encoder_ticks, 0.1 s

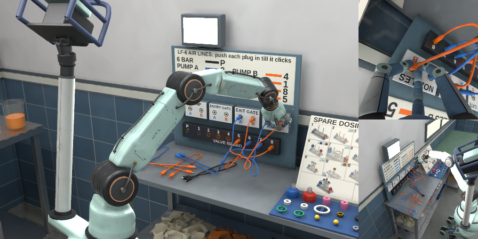R joints 14 32 66 34 39 -138, 730 -102 1077, 65 17 -74, -25 97 0, 5, tips 0 -21 145, 4 2 147, -5 2 147. Torso joints 230. Base. Camera -728 -995 1677, 67 67 -32, 70 -71 -3
2212,2412,2794,2435,2493,475,5,0,-21,145,4,2,147,-5,2,147,230,0,0,2048

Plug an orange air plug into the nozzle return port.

2214,2410,2797,2435,2494,474,15,0,-38,142,5,3,145,-7,4,146,230,0,0,2048
